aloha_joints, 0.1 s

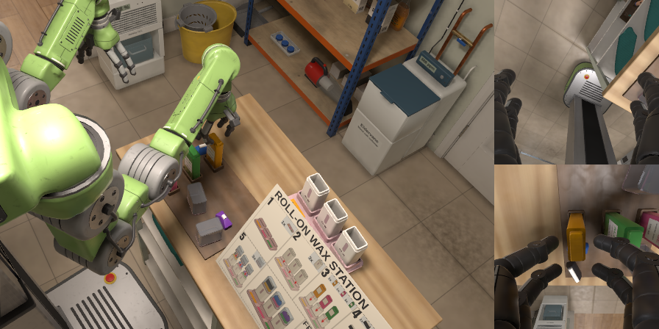R joints -24 2 72 33 129 136 -22, 518 1 158, 0 0 -100, -100 7 0, 36, tips 19 -26 146, 18 26 147, -18 25 146, -18 -26 147. L joints 26 -39 95 60 112 157 -159, 392 348 195, 0 0 -100, 42 -91 0, 126, tips 18 74 147, 18 -74 147, -18 -74 147, -18 74 147. Torso joints 811. Base. Camera 14 -590 1133, 42 38 -82, 77 -63 10
[0.450, -0.678, 1.664, 1.046, 1.951, 2.747, -2.773, 1.00, 0.018, 0.074, 0.147, 0.018, -0.074, 0.147, -0.018, -0.074, 0.147, -0.018, 0.074, 0.147, -0.424, 0.027, 1.262, 0.574, 2.255, 2.369, -0.392, 0.29, 0.019, -0.026, 0.146, 0.018, 0.026, 0.147, -0.018, 0.025, 0.146, -0.018, -0.026, 0.147, 0.811, 0.000, 0.000, 0.000]

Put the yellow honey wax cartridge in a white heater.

[0.450, -0.679, 1.664, 1.046, 1.951, 2.747, -2.773, 1.00, 0.018, 0.074, 0.147, 0.018, -0.074, 0.147, -0.018, -0.074, 0.147, -0.018, 0.074, 0.147, -0.425, 0.022, 1.236, 0.591, 2.272, 2.344, -0.374, 0.29, 0.019, -0.026, 0.147, 0.018, 0.027, 0.146, -0.018, 0.026, 0.146, -0.018, -0.026, 0.147, 0.811, 0.000, 0.000, 0.000]
